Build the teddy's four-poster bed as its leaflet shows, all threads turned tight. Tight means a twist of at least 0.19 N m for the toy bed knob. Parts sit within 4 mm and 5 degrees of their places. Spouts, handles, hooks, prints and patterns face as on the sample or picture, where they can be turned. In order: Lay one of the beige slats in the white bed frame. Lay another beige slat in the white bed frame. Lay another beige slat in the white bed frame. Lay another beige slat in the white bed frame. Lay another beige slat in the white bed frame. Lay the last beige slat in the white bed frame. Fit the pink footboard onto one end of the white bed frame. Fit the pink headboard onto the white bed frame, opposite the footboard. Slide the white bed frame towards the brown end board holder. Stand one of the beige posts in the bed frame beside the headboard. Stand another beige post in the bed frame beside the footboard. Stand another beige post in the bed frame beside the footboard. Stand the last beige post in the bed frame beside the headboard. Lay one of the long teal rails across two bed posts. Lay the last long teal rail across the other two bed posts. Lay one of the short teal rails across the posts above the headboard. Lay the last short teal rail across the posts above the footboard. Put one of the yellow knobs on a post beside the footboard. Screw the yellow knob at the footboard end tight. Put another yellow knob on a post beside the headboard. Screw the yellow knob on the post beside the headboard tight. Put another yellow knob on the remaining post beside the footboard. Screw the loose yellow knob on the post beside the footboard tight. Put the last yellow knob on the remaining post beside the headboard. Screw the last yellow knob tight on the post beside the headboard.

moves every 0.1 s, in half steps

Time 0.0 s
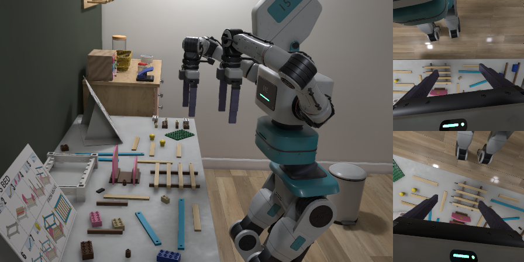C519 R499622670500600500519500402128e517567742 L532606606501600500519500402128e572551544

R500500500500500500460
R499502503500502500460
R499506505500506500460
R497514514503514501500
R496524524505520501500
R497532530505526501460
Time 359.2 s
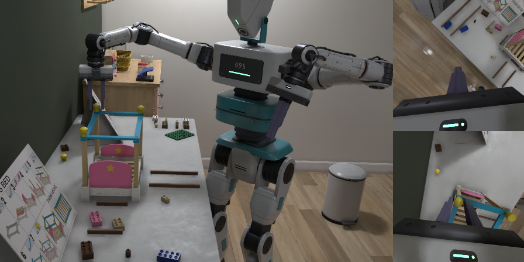C519 R406624668500600500595500531035e443554734 L562607558470594485419483557000e652559593

R500500500500388500500
R498500501500388500500
R500500500500388500500e498504501
R500500500500388500500
R500500500500388500500
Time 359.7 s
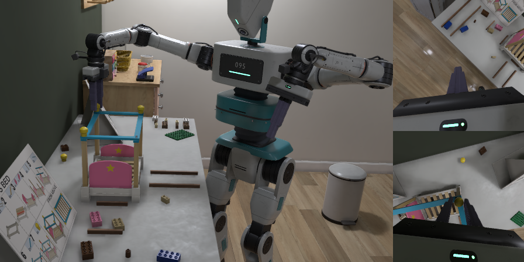C519 R406624668500600500520500598035e442556734 L562606558470594485419483557000e652559593

R500502500500388500500
R500500500499388498500e500502500
R500500500500388500500
R500498500500390500500 L495502503
R500500500500390500500 L485508507498504501500
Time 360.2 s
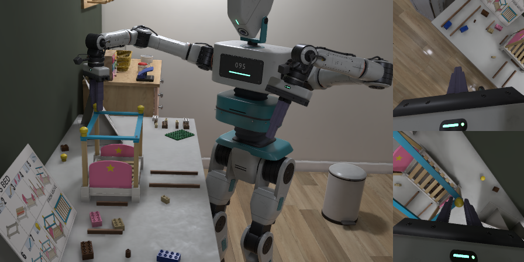C519 R406624668500600500426500567035e442558734 L561607558469594485420483557000e652559593

R498500501500388500500 L469518514498508501500
R500500500500388500500 L448528527497512502500
R500500500500388500500e500498500 L430538535496516505500
R500502500500388500500 L417548541494520506500
R499500498500388500500 L412552544494522506500e449492477
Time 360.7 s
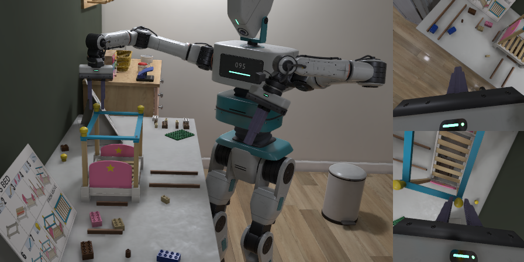C519 R406624668500600500405500469035e441559735 L544617567465592486429484569000e644558589

R500502500502388499500 L410550545494522506500e440490478
R500500500500388500500 L409550546494522509500e434492479
R500500500499388498500 L409552546494522509500
R500500500499388498500 L410550545494522506500
R500500500500390500500 L409550543494522506500
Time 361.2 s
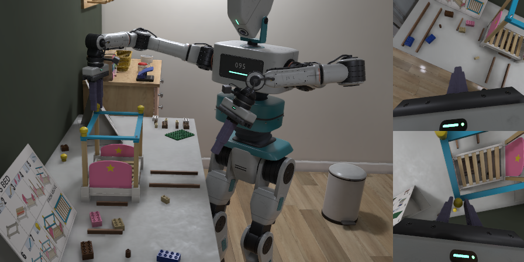C519 R406624668500600500480500402035e441561735 L519631579457590489446485583000e624556583

R500500500500390500500 L408550544494520509500e416510488
R500500500500388500500 L409550546494520509500e416512492
R500500500500388500500 L410550545491520508500e414520496
R500500500500388500500 L409550543491520508500e412526502
R500500500500414500465 L408550542491520508500e411530507
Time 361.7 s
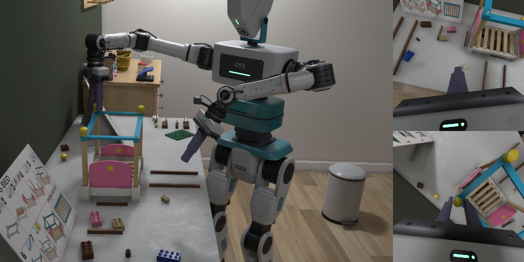C519 R406624668500600500567500426035e441562735 L497643590450586491462487592000e600561581

R500500500500458500500 L410550541491520508500e414534512
R500500500500514500500 L409550543489520509500e417538518
R500500500501568502500 L409550543489520509500e418540524
R500500500500600500500 L408550542489520509500
R500500500500612500500e502490499 L410550541491520508500
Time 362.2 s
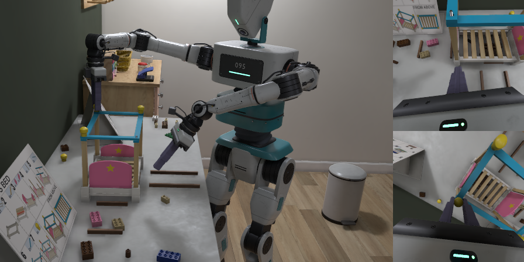C519 R406624668500600500537500407026e441562735 L470659604443582495483495598000e577572587

R500500500500612500500 L415550537491518508500
R500500500502612499500 L424548532490516506500
R500500500502612499500 L436546522491512505500
R501500502502612499500 L451542511496506505500
R501500502502612499500e502492499 L469536503
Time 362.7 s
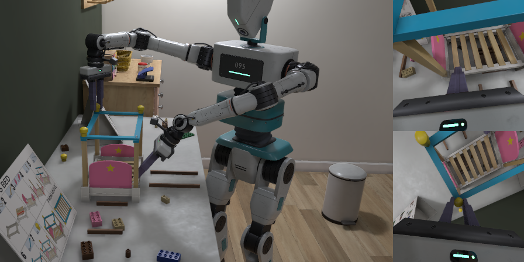C519 R406624668500600499446499416026e441561735 L453670611439579497494499600000e561584598

R500500500502612499500 L482530497498500501500
R502500499502612499500 L490522495
R502500499502612499500 L493516497
R502500499502612499500e503492498 L498510497
R502500499502612499500
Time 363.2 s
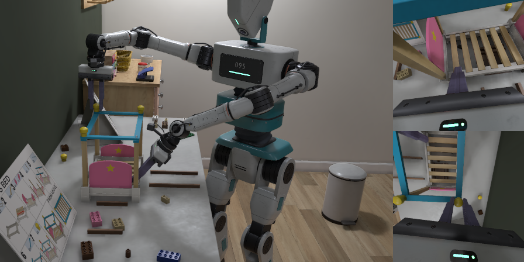C519 R406624669499600500401499515026e441559735 L450676611438579497494500600000e558589601

R500500500501610497500 L502504499
R500500500499610498500 L502504499
R500500500499612498500e502492499
R502500499499612498500
R502500499500612500500
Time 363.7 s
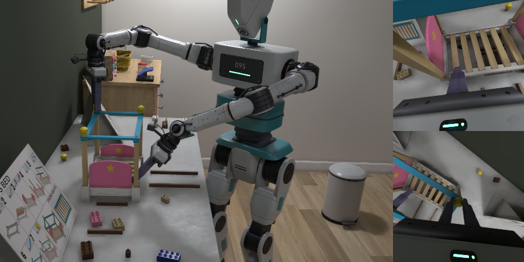C519 R406624669499600500463500593026e442558735 L450676611438579496494500600000e558589601

R502500499500612500500
R500500500499612498500e502492499
R500500500499612498500
R500500500500612500500
R500500500500612500500
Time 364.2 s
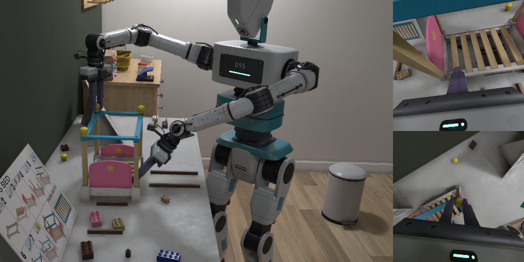C519 R406625669500600500562500579026e442556734 L450676611438579496494500600000e558589601

R500500500500612500500e503490498
R500500500500612500500
R500500500500612500500
R500500500500612500500
R500500500500586500500
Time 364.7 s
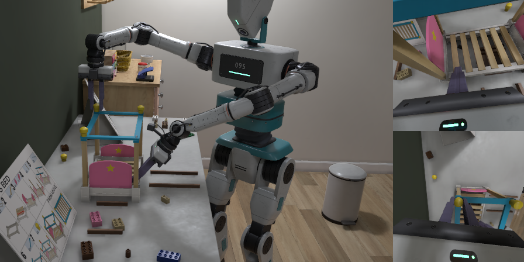C519 R406625668500600500599500488026e443555734 L450676611438579496494500600000e558589601

R500500500500542500500
hold
hold
R500500500500500500510
R500500500500500500509
hold
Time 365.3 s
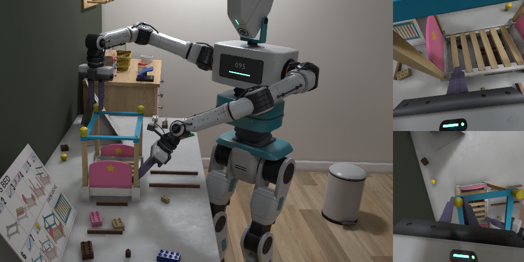C519 R406625668500600500597500477026e443554734 L450676611438579496494500600000e558589601

hold
R500500500500492500500
R500502500500454500500
R500502500500412500500e499500498
R499500498500394500500
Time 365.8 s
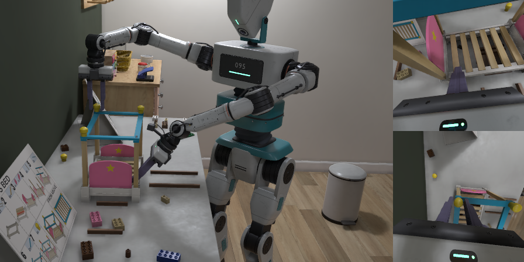C519 R406625669500600500599500511035e443555734 L450676611438579496494500600000e558589601

R499498498500390500500
R500500500500388500500
R498502501500388500500
R500502500500390500500
R500500500500390500500e500502500
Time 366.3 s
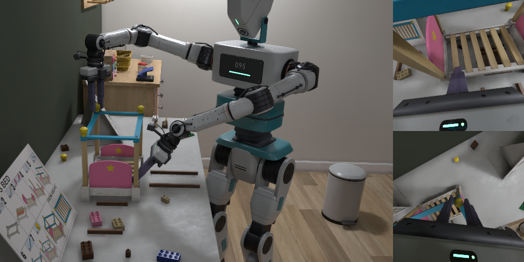C519 R406625669500600500541500591035e442557734 L450676611438579496494500600000e558589601

R500500500500390500500
R499498498498388501500
R500500500500388500500
R500500500500390500500
R500502500500390500500e500498500
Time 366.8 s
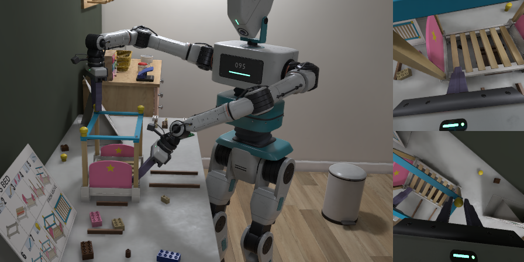C519 R406625669500600500442500582035e441559734 L450676611438579496494500600000e558589601

R500502500500390500500
R499500498500388500500
R500500500500388500500
R500500500499390498500
R500500500500390500500
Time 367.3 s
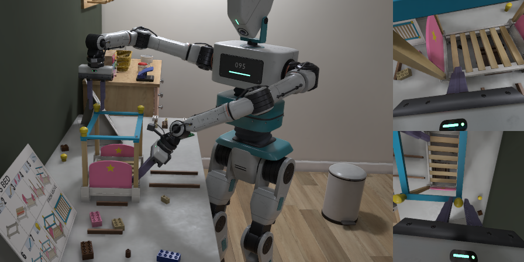C519 R406625668500600500400500502035e441560735 L450676611438579496494500600000e558589601

R500500500500390500500
R500500500500390500500e499500498
R500502500500388500500
R500500500500388500500
R500500500502390499500
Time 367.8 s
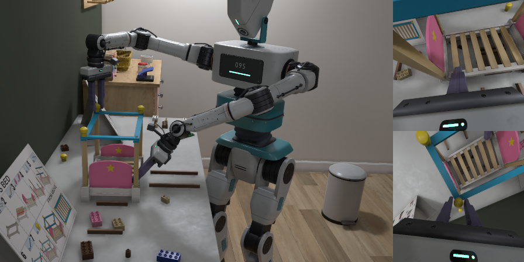C519 R406625669500600500457500410035e441561735 L450676611438579496494500600000e558589601

R499500498502390499500
R499500498500388500500e501500502
R500500500500388500500
R500500500500390500500
R500502500500398500500
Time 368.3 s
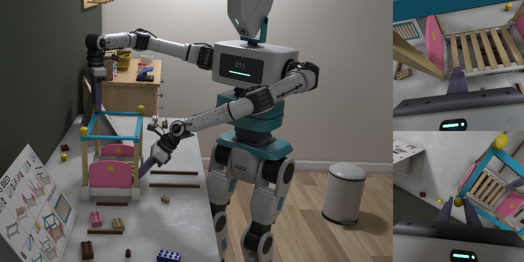C519 R406625668500600500556500417035e441562735 L450676611438578496494500600000e558589601

R500500500500436500500
R500500500500476500500
hold
R500500500500500500465
hold
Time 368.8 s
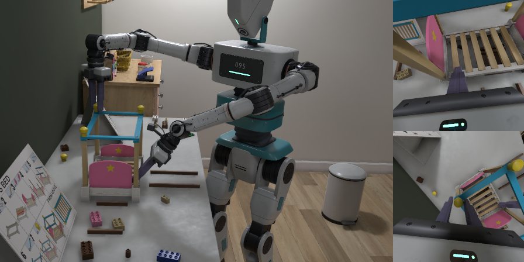C519 R406625669500600500577500437035e441563735 L450676611438579496494500600000e558589601

hold
hold
hold
hold
R499500498500508500500
R499500498500546500500e501494497
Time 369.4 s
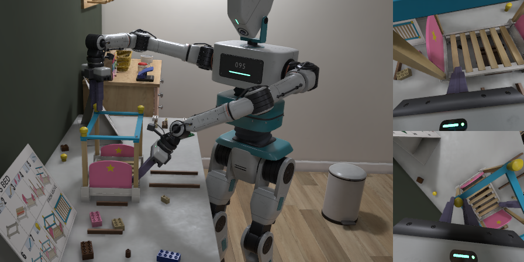C519 R406625669500600500576500435026e441563735 L450676611438579496494500600000e558589601

R500500500500586500500
R500500500500606500500
R500500500500610500500
R500500500500610500500e502490499
R500500500500610500500
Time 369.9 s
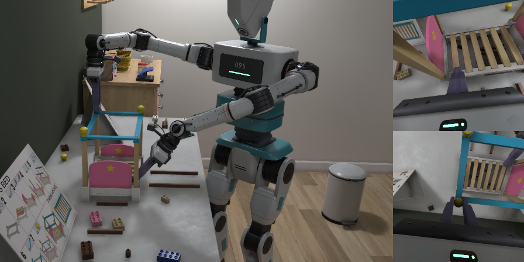C519 R406625668500600500493500400026e441561735 L450676611438579496494500600000e558589601

R500500500502610499500
R500500500502610499500
R500500500502610499500
R501500502502610499500e502492499
R501502502502610499500 L502506499
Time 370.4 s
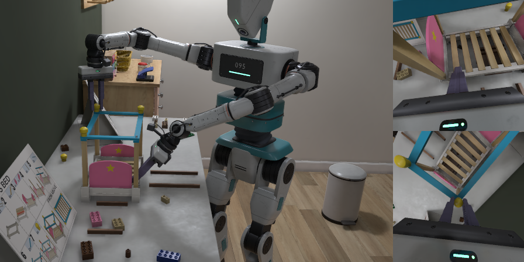C519 R406625668500600500411500455026e441560735 L450676611438579496494500600000e558589601

R501500502502610499500 L502508499
R500500500502610499500
R500502500502610499500
R502502499502610499500e502492496
R500502500502610499500
